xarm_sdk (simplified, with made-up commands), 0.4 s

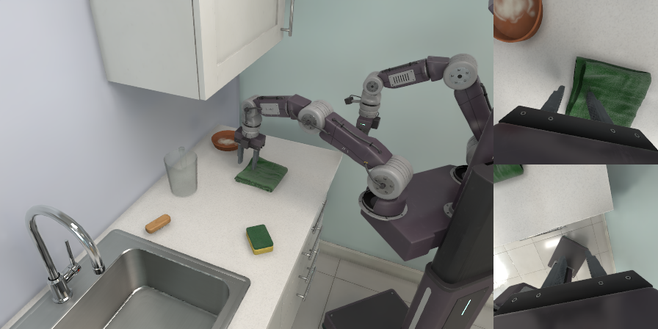R 348 74 136, 0 0 -100, 66 -75 0, 44. L 529 465 44, 9 5 -99, -76 -65 -10, 52. Camera -614 900 896, 76 -29 -58, -35 -94 0
right.set_servo_cartesian([348.4, 73.9, 136.1, -179.9, -0.2, 41.1])
right.set_gripper_position(337)
left.set_servo_cartesian([528.7, 464.5, 44.0, -174.3, -1.0, -49.7])
left.set_gripper_position(400)

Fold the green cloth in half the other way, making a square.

right.set_servo_cartesian([348.6, 74.1, 136.0, -179.9, -0.2, 41.1])
left.set_servo_cartesian([528.0, 467.8, 68.5, -173.2, -1.0, -49.7])
